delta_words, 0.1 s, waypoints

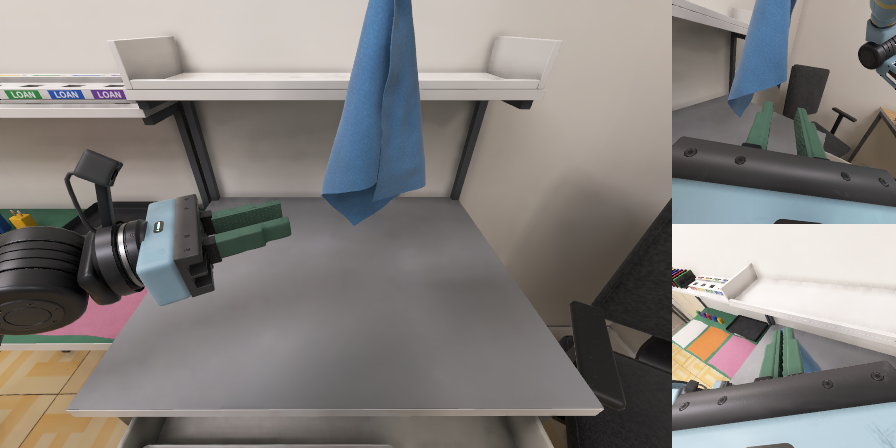R 64 -78 339, -53 37 76, 82 0 57, 2. L -68 176 251, 91 -2 41, 41 0 -91, 27. Base. Head 0 36. Camera 540, 0 59 81, 100 0 0

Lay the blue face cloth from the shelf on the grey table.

R up 8 cw 1 close 2 L right 34 away 20 tipnear 1 ccw 1 tipleft 1 B500500500 E500501
